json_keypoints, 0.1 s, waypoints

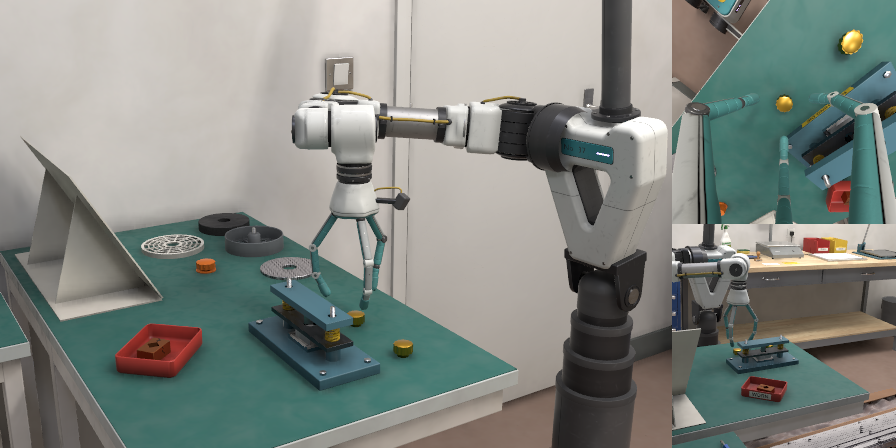R 544 -122 61, 0 0 -100, 98 22 0, 85, tips 0 -48 200, 42 25 200, -42 24 199. Camera 1344 970 607, -55 -78 -30, -82 57 -1
{"arm": {"points": [544.6, -121.9, 180.6, 493.3, -133.2, 60.7, 595.3, -110.5, 60.4], "thumb": [0.0, -48.4, 199.7], "index": [42.2, 24.6, 199.5], "middle": [-42.2, 24.2, 199.4]}}

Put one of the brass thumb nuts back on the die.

{"arm": {"points": [544.7, -121.6, 177.3, 494.5, -132.5, 57.4, 594.2, -110.5, 57.1], "thumb": [0.0, -45.4, 199.7], "index": [39.5, 23.0, 199.5], "middle": [-39.6, 22.6, 199.4]}}
